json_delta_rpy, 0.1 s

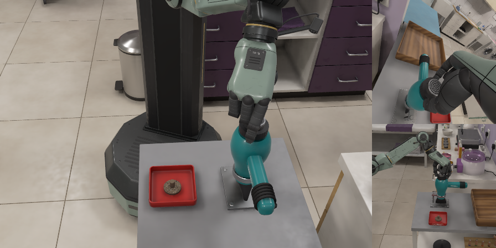R 565 434 218, 0 1 -100, 100 2 0, 33, tips 19 20 149, 19 91 150, 8 54 75, -13 52 68. Base. Camera 1144 485 747, -69 -23 -68, -32 95 0

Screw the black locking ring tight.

{"arm": {"rotation": {"roll": 0.2, "pitch": -0.1, "yaw": -8.8}, "grip": 0.16}}
